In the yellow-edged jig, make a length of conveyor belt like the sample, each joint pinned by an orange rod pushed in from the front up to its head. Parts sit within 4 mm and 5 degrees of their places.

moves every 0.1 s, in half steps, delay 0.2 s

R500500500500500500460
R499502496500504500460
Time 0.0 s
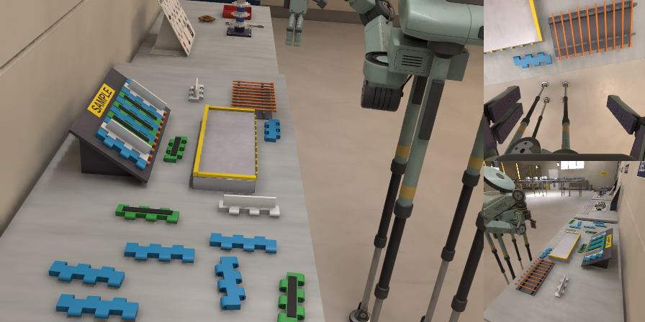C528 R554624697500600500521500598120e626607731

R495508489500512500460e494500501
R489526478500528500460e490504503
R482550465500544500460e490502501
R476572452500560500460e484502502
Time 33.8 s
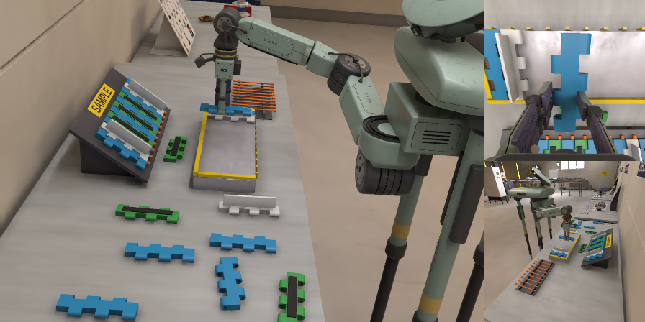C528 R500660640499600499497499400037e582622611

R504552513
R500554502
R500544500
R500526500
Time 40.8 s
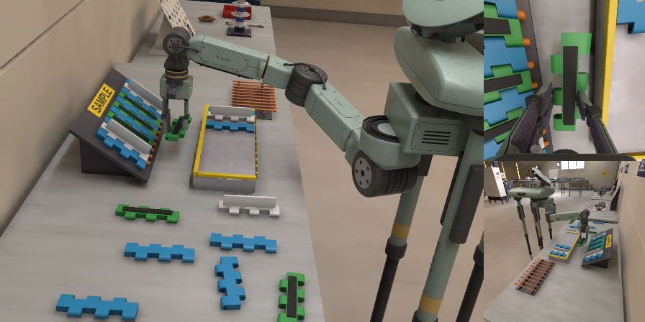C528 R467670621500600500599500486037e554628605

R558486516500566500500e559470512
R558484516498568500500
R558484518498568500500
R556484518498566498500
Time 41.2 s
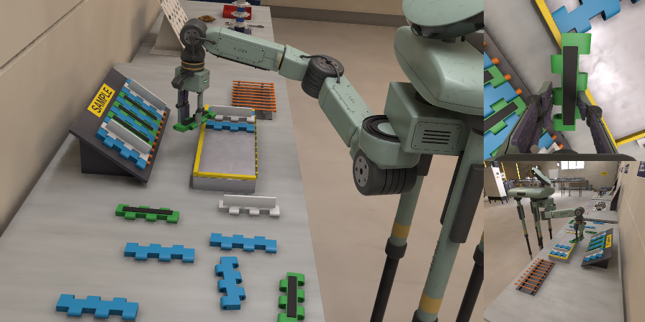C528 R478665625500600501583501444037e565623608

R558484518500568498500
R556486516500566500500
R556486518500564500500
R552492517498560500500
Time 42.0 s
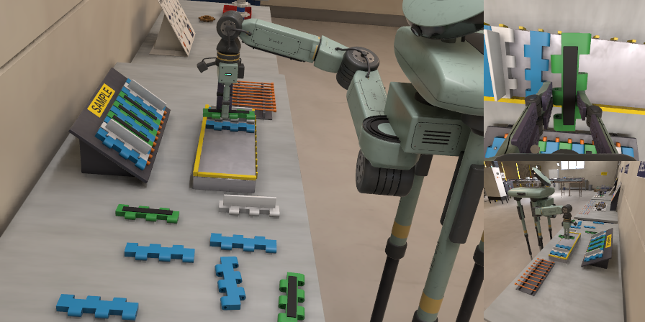C528 R502661632500600500503500400037e588617610

R500544500
R500522500
R500506500
hold
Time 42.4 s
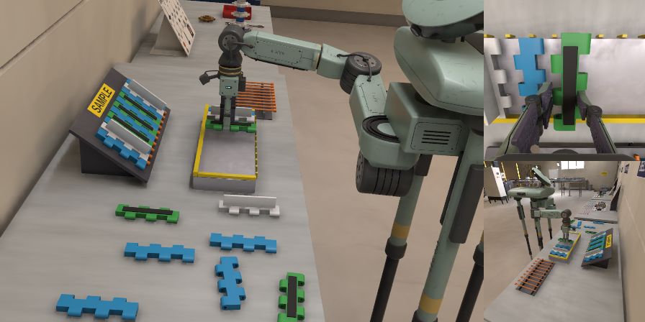C528 R503671632501600500497500400037e590621611

hold
R500514500500500502500
R498530500
R500530502
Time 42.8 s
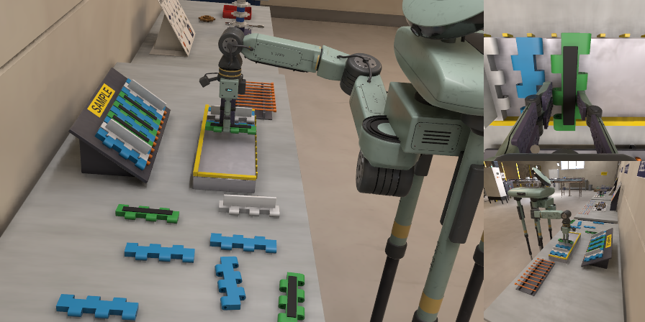C528 R503672632500600500497500400037e590622612

R499520506
R501510520
R502504533
R499500536
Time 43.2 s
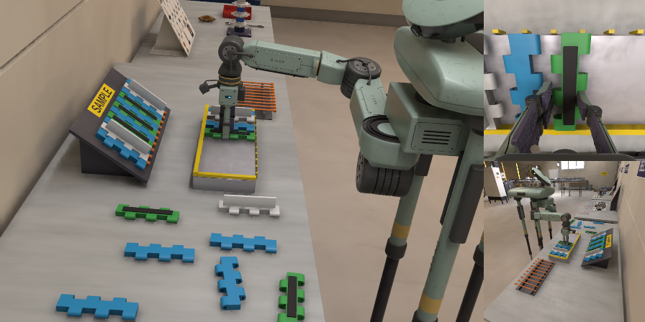C528 R503678633500600500497500400037e591625612

R498500532
R499500520
hold
hold
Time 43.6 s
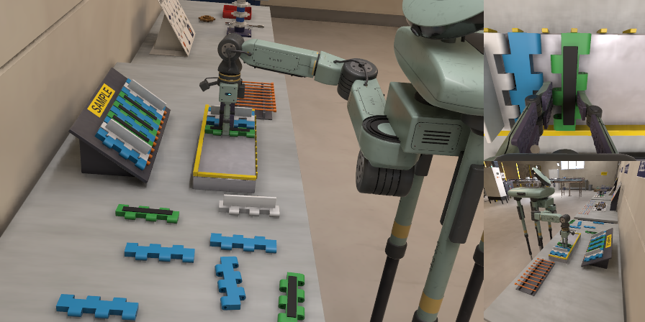C528 R503678640500600500497500400037e589626613

hold
R498500500500500500510
R498500500500500500504
hold
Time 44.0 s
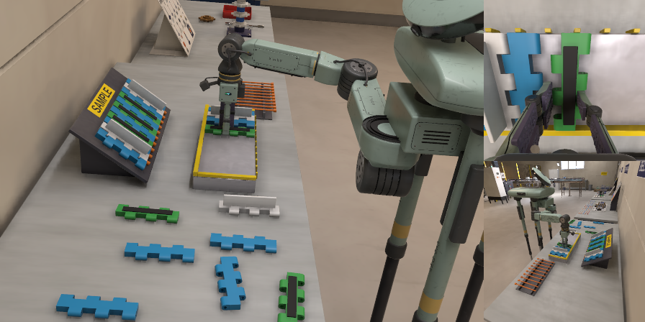C528 R503678641500600500497500400037e588626613

hold
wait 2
R500482500
R500464498
R499448494
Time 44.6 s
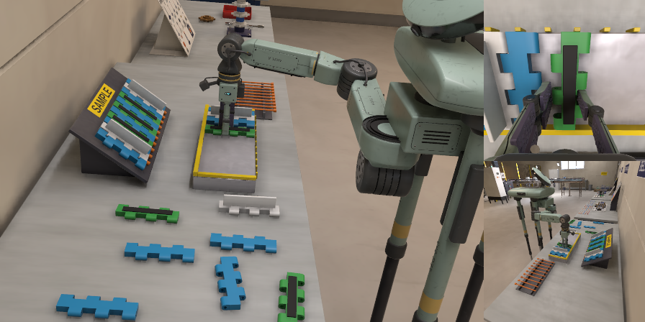C528 R503678641500600500497500400041e588626613

R496448485
R487464464
R480484439
R473498416
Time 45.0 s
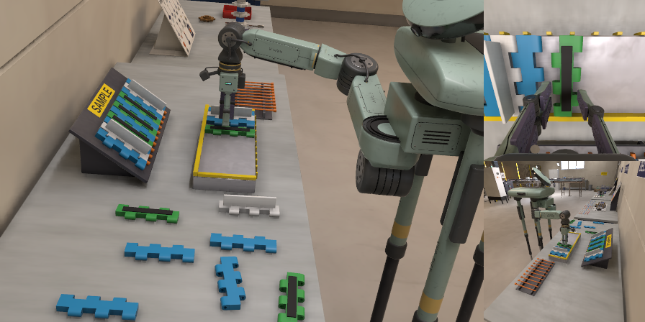C528 R502669639500600500497500400041e587621611

R467502401
R461502386
R460504382
R460506378
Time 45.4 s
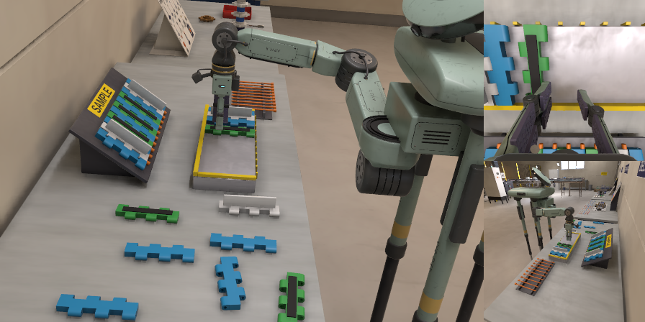C528 R497667622500600501497500400041e586618610

R460504380
R458504377
R458504375
R460504376
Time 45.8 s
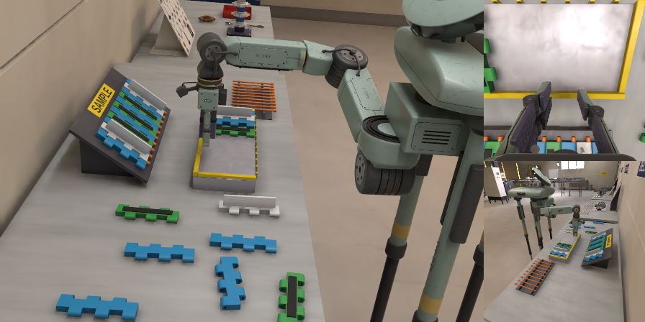C528 R488668597500600501497501400041e577616609

R460504378e426498478
R458506377e416520479
R458506375e411522472
R460504380
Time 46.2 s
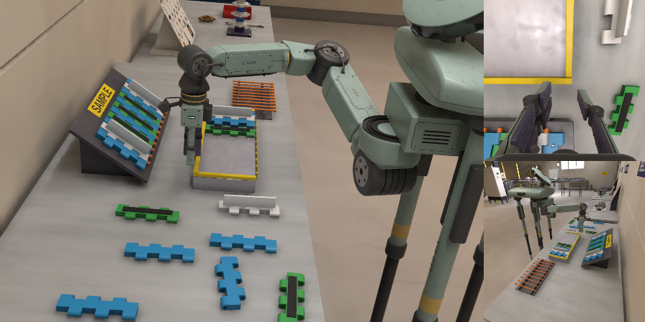C528 R479669570500600501497501400041e563613604

R460502380
R458504375
R460506380
R460504380
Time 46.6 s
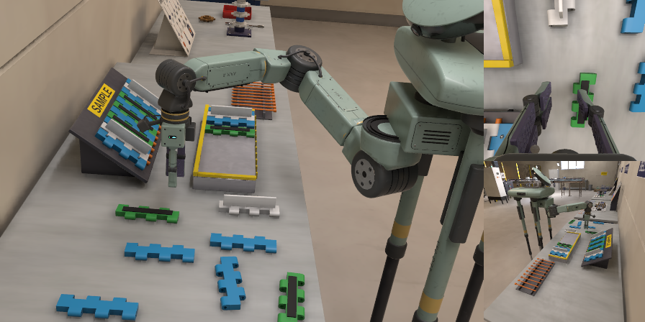C528 R470670544500600501497501400041e544615596

R460504382
R458504377
R460504378
R460504376
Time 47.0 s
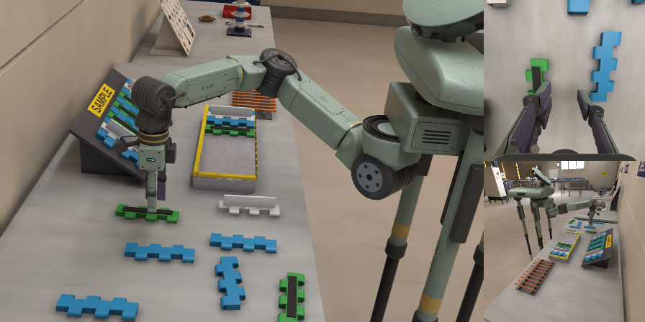C528 R462671517500600500497500400041e526614580

R458504375
R458504377
R460504382
R461504388
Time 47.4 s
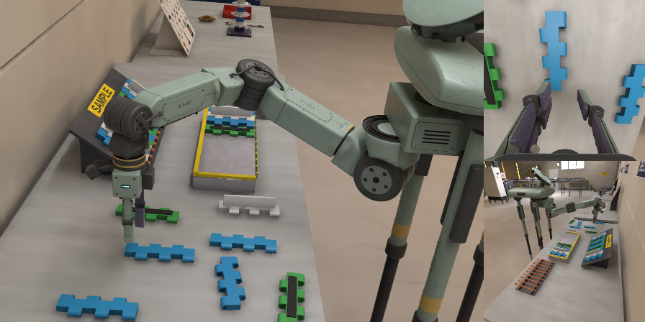C528 R453672491501600500497500400041e512615559

R462506392
R469508413
R477512432
R483524459
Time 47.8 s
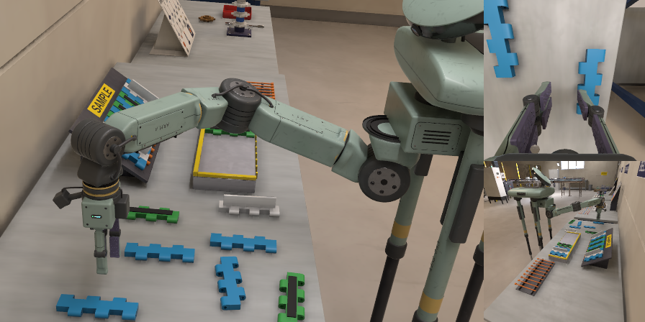C528 R445672466501600501497501400041e504619533

R491532481
R495522495
hold
hold
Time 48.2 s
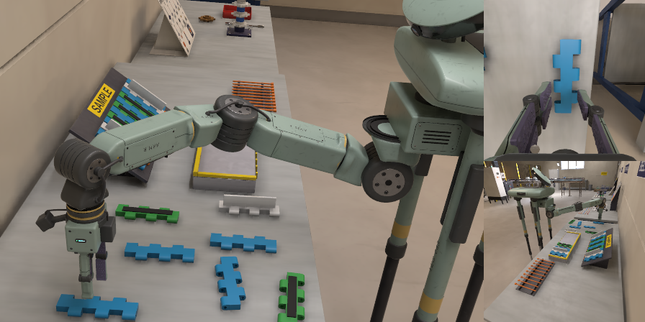C528 R441677456500600500497500400041e503623522

hold
hold
R499510504498498500507
R499522506
R499536506
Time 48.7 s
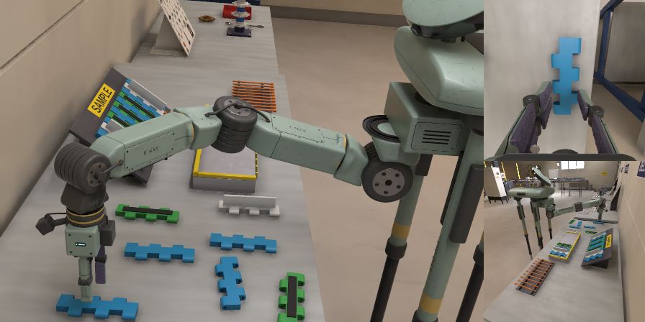C528 R441678456500600500497500400041e502623522

R501542504
R501538504
R500528502
R500514500
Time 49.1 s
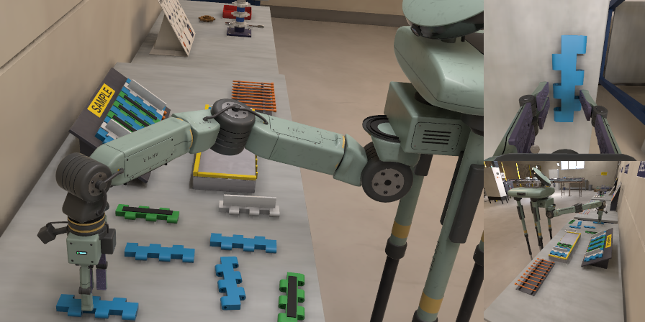C528 R441685457500600499498499400048e502626525

hold
hold
hold
R500500500500500500479
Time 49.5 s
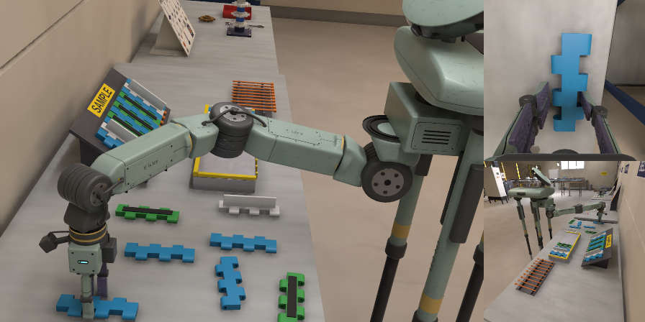C528 R441688457500600499498499400048e501628525

hold
hold
hold
hold
hold
